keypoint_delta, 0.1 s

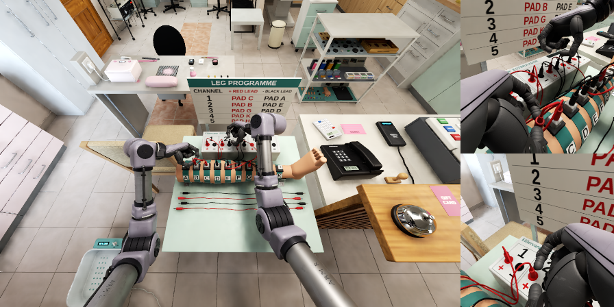R 0 577 401, -55 78 -29, -33 12 94, 9, tips 16 30 108, 22 63 109, 5 44 74, -11 40 66, -27 38 59. L -153 592 297, 55 76 -34, -45 -8 -89, 0, tips 15 -36 108, 22 -56 110, 5 -46 62, -12 -43 56, -28 -40 51. Base. Head 0 60. Camera 1579, 0 87 50, 100 0 0

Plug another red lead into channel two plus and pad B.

R538476473494501508499502509t499500500i500501500m500500500r500500500l500500500 L500500500498500497502500505t502491496i499509494m500500500r500500500l500500500 B500500500 E501500
